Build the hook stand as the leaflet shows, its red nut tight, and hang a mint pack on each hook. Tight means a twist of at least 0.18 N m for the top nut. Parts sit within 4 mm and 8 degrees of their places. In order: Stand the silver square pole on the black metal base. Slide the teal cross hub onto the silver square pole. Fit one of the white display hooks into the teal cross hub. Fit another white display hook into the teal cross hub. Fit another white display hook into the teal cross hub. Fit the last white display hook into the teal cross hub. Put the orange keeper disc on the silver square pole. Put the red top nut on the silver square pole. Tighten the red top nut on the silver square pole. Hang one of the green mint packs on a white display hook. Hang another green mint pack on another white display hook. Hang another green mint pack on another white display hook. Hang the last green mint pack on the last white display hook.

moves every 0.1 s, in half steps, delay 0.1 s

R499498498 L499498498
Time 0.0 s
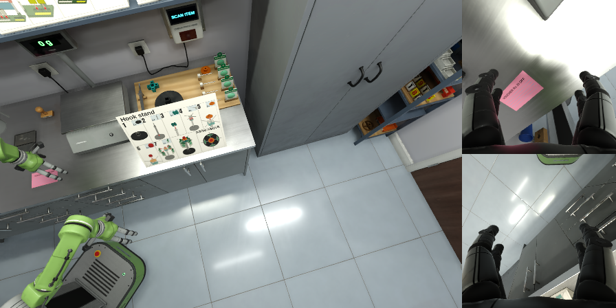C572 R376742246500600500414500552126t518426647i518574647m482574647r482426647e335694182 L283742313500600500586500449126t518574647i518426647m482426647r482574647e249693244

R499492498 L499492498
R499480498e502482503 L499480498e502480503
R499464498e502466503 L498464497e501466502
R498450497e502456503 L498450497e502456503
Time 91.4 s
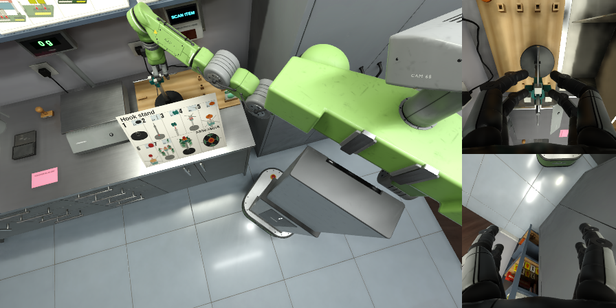C572 R708725382500600500418500557126t518426647i518574647m482574647r482426647e663676321 L421695409494600497522498402034t518525647i518475647m482475646r482525646e490651374

L572470500502548496500
L581484506502552496500
Re499498502 L580506517502554495500e548530496
L574526525502556495500
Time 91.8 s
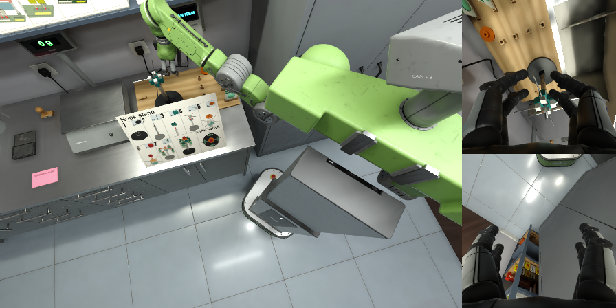C572 R708725382500600500418500558126t518426647i518574647m482574647r482426647e663676321 L437690410495600500486500401035t518526647i518475647m482474646r482525646e500652371

L564544529502556496500
L552554535502556496500e534536502
Re500496500 L544562538503556497500e526536505
L537566539503556497500
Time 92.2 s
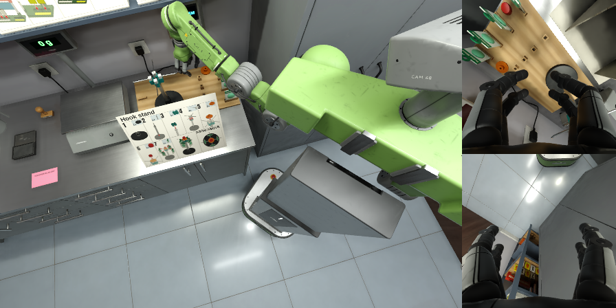C572 R708725382500600500418500557126t518426647i518574647m482574647r482426647e663676321 L450700418497600504447502415035t518526647i518475647m482474646r482525646e509662371

L530568540504554500500
L522568543506554501500
L517568545505554502500
L513566548505554502500
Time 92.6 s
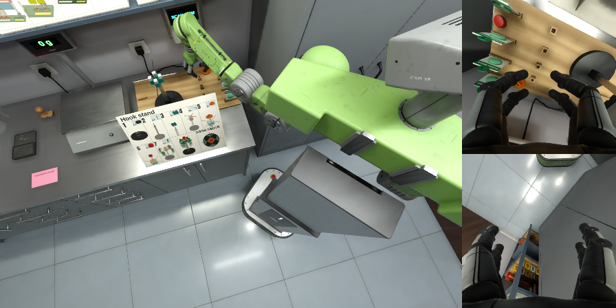C572 R708725382500600500418500558126t518426647i518574647m482574647r482426647e663675321 L456715428500600507417504445035t518526647i518475647m482474646r482525646e512673374

L511568549505554502500
L505566551507556503500
L500562553509556504500
L496558557508554506500
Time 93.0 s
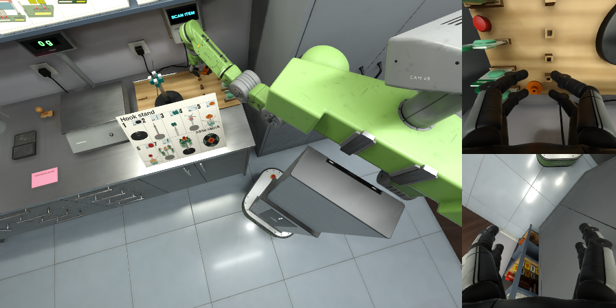C572 R708725382500600500418500557126t518426647i518574647m482574647r482426647e663676321 L458730440502599510401504484035t518526647i518474647m482474646r482525646e511681379

L493552558508552506500
L491544558508548506500
L490532546506538505500
L490518531506526505500
